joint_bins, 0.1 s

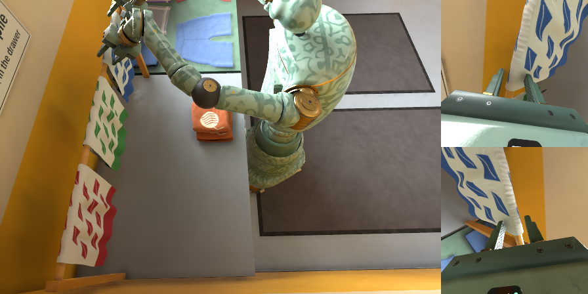R joints 126 19 -110 63 -114 65 -60, 741 -135 1229, 76 4 -64, 64 3 77, 42. L joints 113 5 -83 53 83 -88 -11, 737 60 1226, 77 4 -64, -64 -4 -77, 43. Torso joints 312. Base. Camera 321 700 1896, 2 -41 -91, -100 -2 -1

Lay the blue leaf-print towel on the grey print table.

128 129 128 130 126 126 131 90 128 128 127 129 127 127 128 93 128 128 128 128
